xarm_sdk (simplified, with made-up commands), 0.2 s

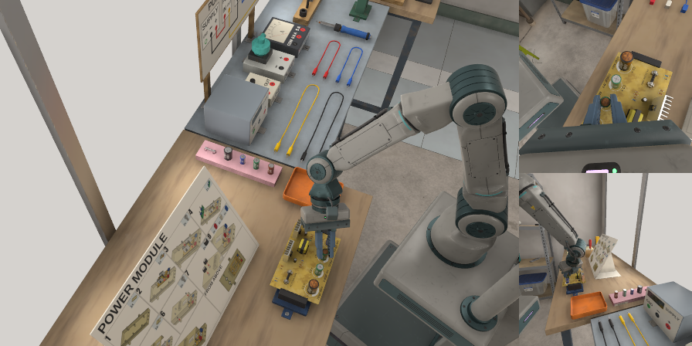R 296 310 71, -44 39 -81, 66 75 0, 17. Camera 115 844 1140, 35 -46 -82, -76 -65 5
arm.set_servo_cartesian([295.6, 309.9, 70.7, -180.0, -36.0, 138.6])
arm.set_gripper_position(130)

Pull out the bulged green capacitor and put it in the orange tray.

arm.set_servo_cartesian([295.5, 309.8, 72.7, -180.0, -35.9, 138.6])
arm.set_gripper_position(0)
